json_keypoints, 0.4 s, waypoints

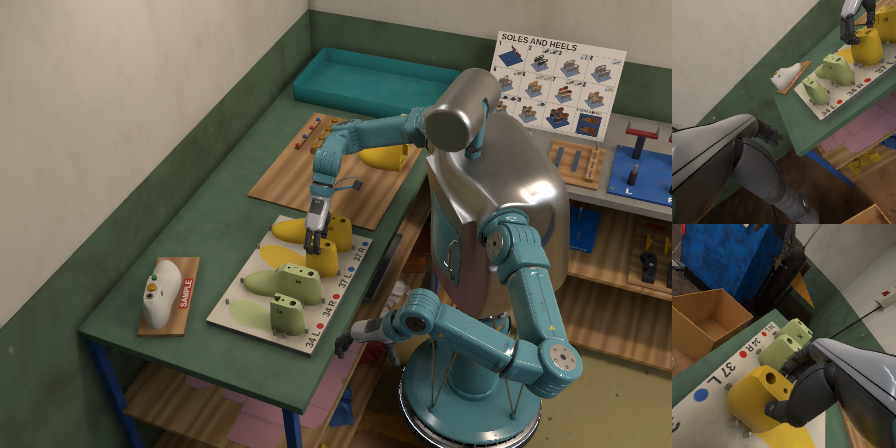R 463 -96 918, 0 1 -100, 60 80 1, 34, tips 15 22 124, 22 71 126, 4 71 125. L 449 349 997, 0 0 -100, -87 50 0, 96, tips 15 12 123, 21 -106 124, 4 -106 125. Base. Camera 705 1260 2246, -15 -72 -67, -97 23 -3
{"right": {"points": [463.0, -97.3, 1038.0, 446.9, -117.8, 917.8, 479.1, -74.6, 918.2], "thumb": [14.6, 22.1, 124.2], "index": [21.7, 70.7, 125.8], "middle": [4.1, 71.4, 125.4]}, "left": {"points": [449.5, 349.8, 1116.7, 399.2, 378.5, 996.7, 499.7, 320.5, 996.8], "thumb": [15.2, 12.0, 123.1], "index": [21.2, -105.7, 124.2], "middle": [4.1, -106.2, 125.3]}, "base": [0.0, 0.0, 0.000]}

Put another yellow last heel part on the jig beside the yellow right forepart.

{"right": {"points": [463.3, -97.0, 1032.2, 451.2, -112.2, 912.1, 475.0, -80.2, 912.3], "thumb": [15.1, 32.1, 121.7], "index": [21.2, 63.2, 123.8], "middle": [4.1, 67.4, 124.4]}, "left": {"points": [449.2, 350.0, 1116.6, 399.2, 378.6, 996.4, 499.7, 320.7, 996.9], "thumb": [15.2, 11.9, 123.1], "index": [21.2, -105.6, 124.3], "middle": [4.1, -106.1, 125.3]}}
